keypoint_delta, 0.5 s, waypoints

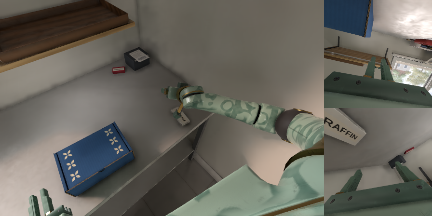R 55 525 521, -26 61 75, -96 -27 -11, 96. L -339 490 80, -61 10 78, -79 1 -62, 16. Base. Camera 622, 0 78 63, 100 0 0

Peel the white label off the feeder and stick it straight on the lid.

R499501502501501499501502500 L500500502500501500500502500 B553468632
